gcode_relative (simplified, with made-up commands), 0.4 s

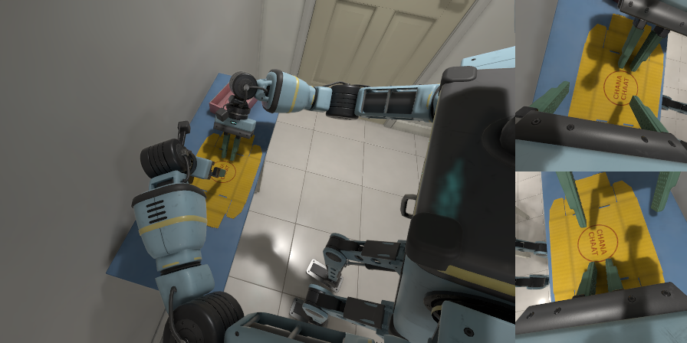R 563 -49 17, -12 58 -81, 98 21 1, 18. L 593 40 41, 6 -50 -87, -98 -21 5, 110. Base. Camera 313 307 635, 20 -48 -85, -87 -48 7

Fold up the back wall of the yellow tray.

T1 G91 G1 X2.2 Y27.7 Z0.2
T2 G91 G1 X6.7 Y1.9 Z-2.9 A0.0 B0.0 C0.5 S110.0
